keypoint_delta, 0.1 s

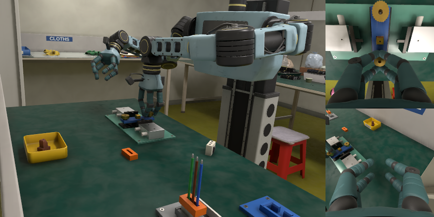R -234 178 1106, -19 59 -78, -97 0 24, 24, tips 19 -20 131, 19 20 131, -19 21 131, -19 -20 131. L -29 270 926, 0 100 0, -51 0 86, 0, tips 19 4 130, 19 -6 131, -19 -5 130, -19 6 130. Base. Camera 319, 2 27 96, 100 -6 0

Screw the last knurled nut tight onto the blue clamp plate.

R500500500504500499496500501t500500500i500500500m500500500r500500500 L500500500513499504488499499t499485492i500524486m500522487r500478487 B500500500
